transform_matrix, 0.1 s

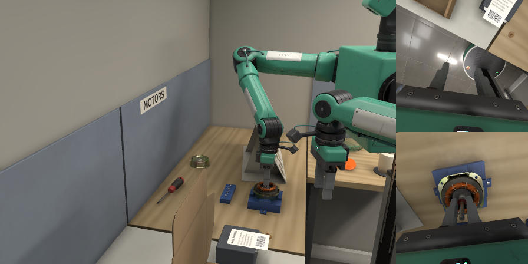R 389 -79 936, -1 0 -100, 28 96 0, 17. L 346 370 1138, 0 0 -100, 0 -100 0, 51. Base. Camera 660 1187 1563, -1 -95 -32, -100 1 0
right matrix: -0.960 0.279 -0.005 0.389 0.279 0.960 -0.002 -0.079 0.005 -0.003 -1.000 0.936; gripper: 0.017
left matrix: 1.000 0.000 0.000 0.346 0.000 -1.000 0.000 0.370 0.000 0.000 -1.000 1.138; gripper: 0.051
base: 0.000 0.000 0.000

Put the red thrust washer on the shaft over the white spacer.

right matrix: -0.960 0.280 -0.003 0.389 0.280 0.960 0.000 -0.078 0.003 -0.001 -1.000 0.924; gripper: 0.013
left matrix: 1.000 0.000 0.001 0.346 0.000 -1.000 0.000 0.370 0.001 0.000 -1.000 1.138
